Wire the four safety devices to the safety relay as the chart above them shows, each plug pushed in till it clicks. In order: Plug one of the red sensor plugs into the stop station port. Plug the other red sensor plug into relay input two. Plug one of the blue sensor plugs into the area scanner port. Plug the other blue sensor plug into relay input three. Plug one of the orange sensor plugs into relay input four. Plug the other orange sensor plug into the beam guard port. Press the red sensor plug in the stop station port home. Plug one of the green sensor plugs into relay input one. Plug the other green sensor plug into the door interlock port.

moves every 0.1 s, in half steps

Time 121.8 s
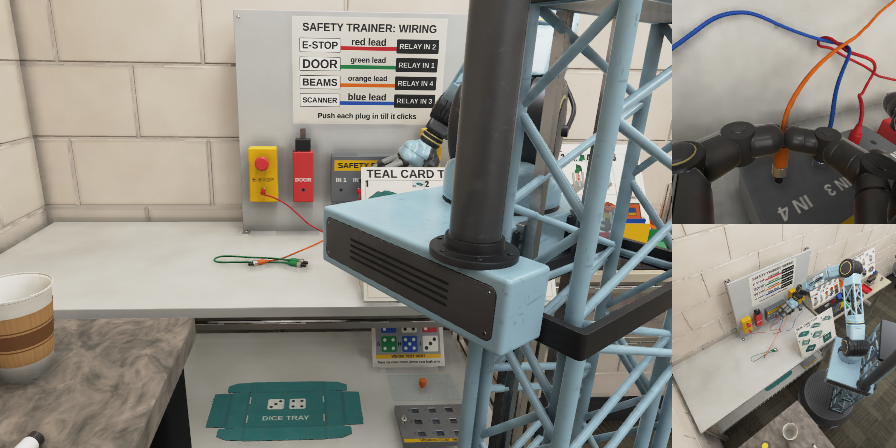C517 R542583585450586505414450491000t500488658i530595676m500509661r470595676e606437507

R506484504
R504488509504500500500
R503492514
R504494516
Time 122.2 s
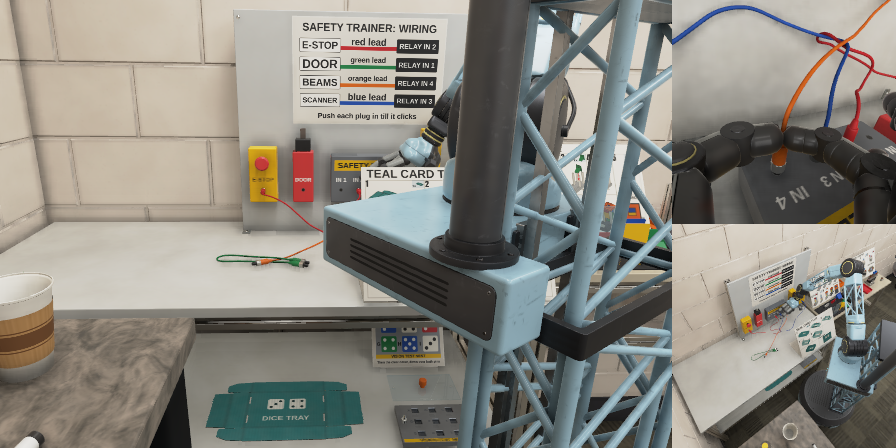C517 R543581585449586508414450489000t500487659i530595676m500509661r470595676e607437506

R503494518
R504494520
R504494520
hold
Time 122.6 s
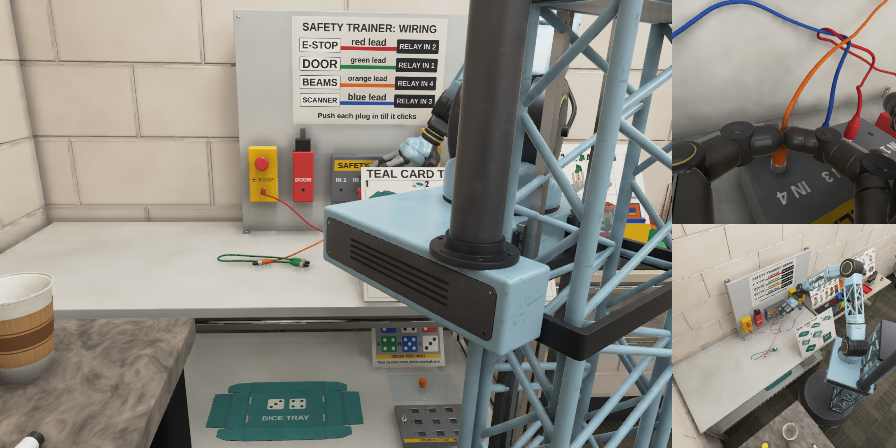C517 R543581587449586507414450489000t500487659i530595676m500509661r470595676e607437507

R505494518
hold
R504496516
R503496507
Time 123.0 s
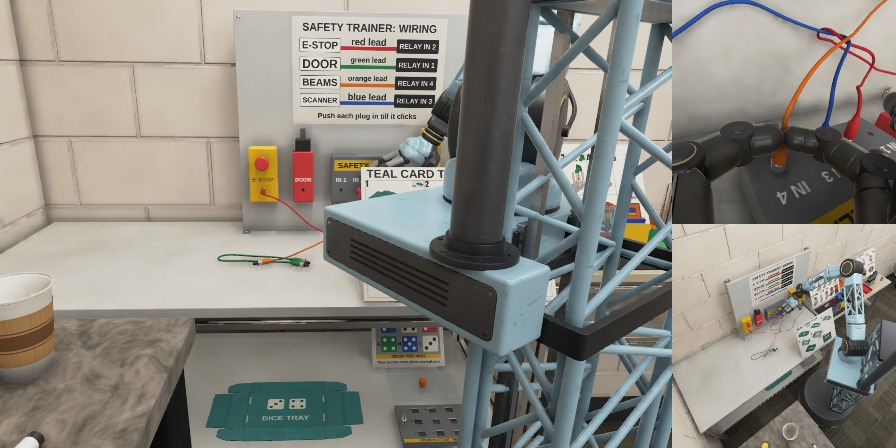C517 R543581587449586507414450489000t500487659i530595676m500509661r470595676e607438507

R503498501
R502498499
hold
hold
